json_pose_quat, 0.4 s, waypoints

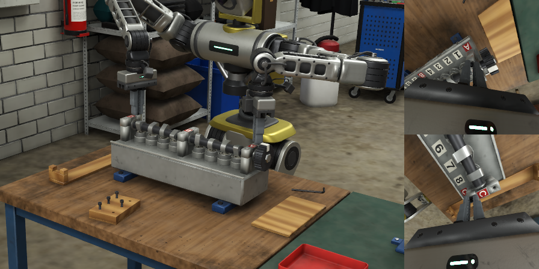R 392 -91 180, -1 0 -100, 99 -14 -1, 9. L 337 316 182, 0 0 -100, 59 80 0, 8. Base. Camera 1694 1295 738, -72 -62 -31, -66 75 4
{"right": {"position": [0.392, -0.091, 0.180], "rotation": [0.001, -0.755, -0.655, 0.004], "gripper": 0.009}, "left": {"position": [0.337, 0.316, 0.182], "rotation": [0.000, 0.313, 0.950, 0.002], "gripper": 0.008}, "base": [0.000, 0.000, 0.000]}

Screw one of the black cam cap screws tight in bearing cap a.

{"right": {"position": [0.393, -0.091, 0.181], "gripper": 0.024}, "left": {"rotation": [0.001, 0.314, 0.949, 0.003], "gripper": 0.000}}
